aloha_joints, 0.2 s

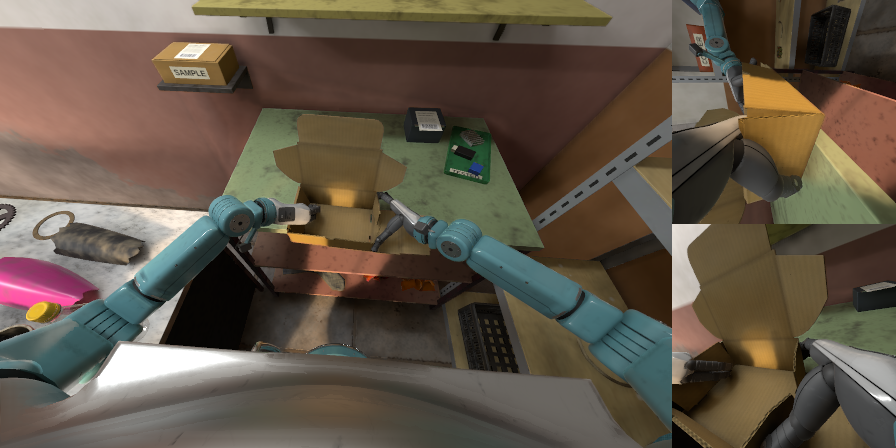R joints 33 42 -56 102 49 -20 63, 477 -59 835, -4 83 -55, 100 4 -2, 96, tips 15 -36 106, 21 129 107, 4 131 108. L joints 21 32 -33 107 46 -44 -72, 512 127 823, 71 0 -70, 0 100 -1, 27, tips 15 -26 124, 21 -68 125, 4 -69 126. Torso joints 298. Base. Head 4 57. Camera 140 4 1340, 54 4 -84, 7 -100 0
[0.372, 0.562, -0.575, 1.873, 0.802, -0.772, -1.263, 0.28, 0.015, -0.026, 0.124, 0.021, -0.068, 0.125, 0.004, -0.069, 0.126, 0.576, 0.732, -0.981, 1.777, 0.862, -0.354, 1.106, 1.00, 0.015, -0.036, 0.106, 0.021, 0.129, 0.107, 0.004, 0.131, 0.108, 0.298, 0.000, 0.000, 0.000, 0.070, 0.998]

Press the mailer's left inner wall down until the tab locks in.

[0.356, 0.548, -0.578, 1.853, 0.763, -0.741, -1.271, 0.27, 0.015, -0.028, 0.124, 0.021, -0.068, 0.125, 0.004, -0.069, 0.126, 0.564, 0.717, -0.970, 1.774, 0.836, -0.363, 1.116, 1.00, 0.016, -0.035, 0.106, 0.022, 0.129, 0.107, 0.004, 0.130, 0.109, 0.297, 0.000, 0.000, 0.000, 0.070, 0.998]
